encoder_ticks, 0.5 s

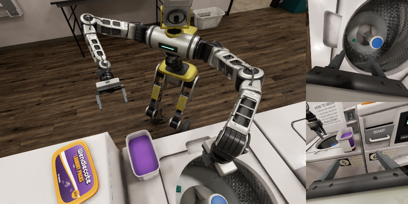R joints 120 49 -130 116 -5 -9 -70, 524 -73 122, 62 71 -34, 76 -66 0, 110. L joints 109 44 -112 51 106 -92 -36, 556 409 88, 0 0 -100, 65 76 1, 69. Torso joints 368. Camera 795 327 685, -52 -34 -79, -51 86 -4
3408,2604,571,3364,1986,1949,1246,110,3292,2545,776,2628,3250,998,1640,69,368

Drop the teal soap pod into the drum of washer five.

3409,2604,570,3364,1986,1950,1246,110,3324,2525,778,2591,3255,954,1624,69,368
